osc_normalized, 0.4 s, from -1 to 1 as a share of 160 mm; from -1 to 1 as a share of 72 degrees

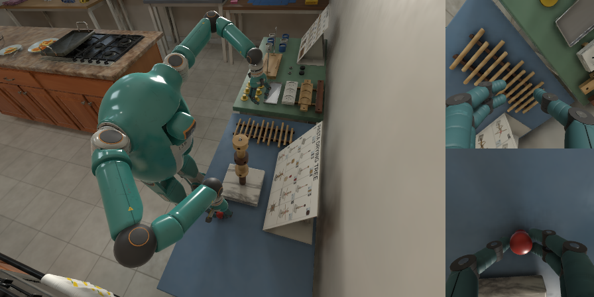R 346 -208 31, 0 0 -100, -100 4 0, 25, tips 0 -21 146, 12 20 147, -12 21 147. L 392 397 190, 17 -1 -99, 71 70 12, 38, tips 0 28 146, 12 -27 147, -12 -27 147. Base. Camera 549 -512 902, -27 58 -77, 95 31 -10

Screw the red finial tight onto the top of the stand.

[0.000, 0.000, 0.012, 0.000, 0.000, 0.000, 0.89, 0.000, 0.095, -0.036, 0.000, -0.072, -0.030, 0.000, -0.080, -0.031, 0.000, 0.000, 0.000, 0.000, 0.000, 0.000, 0.39, 0.000, 0.000, 0.000, 0.000, 0.000, 0.000, 0.000, 0.000, 0.000, 0.000, 0.000, 0.000]
